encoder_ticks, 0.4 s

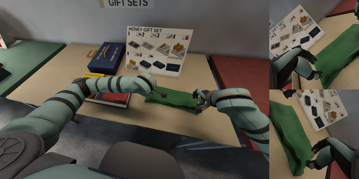R joints 32 51 -21 135 72 -120 79, 449 -233 81, 3 -17 -99, 98 18 0, 34, tips 13 16 104, 18 62 105, 3 62 105. L joints 67 32 -58 118 70 -115 121, 464 -2 80, -1 -14 -99, -100 7 0, 34, tips 13 -16 104, 18 -63 105, 3 -63 105. Torso joints 202. Base. Camera 163 17 512, 56 16 -81, 22 -97 -4
2410,2624,1812,3582,2868,680,2950,34,13,16,104,18,62,105,3,62,105,2806,2417,1385,3395,2839,740,3427,34,13,-16,104,18,-63,105,3,-63,105,202,0,0,2048

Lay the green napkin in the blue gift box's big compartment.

2409,2624,1812,3582,2868,681,2949,56,13,5,104,18,74,105,3,74,105,2774,2489,1412,3438,2826,825,3305,56,13,-5,104,18,-73,105,3,-74,105,202,0,0,2048
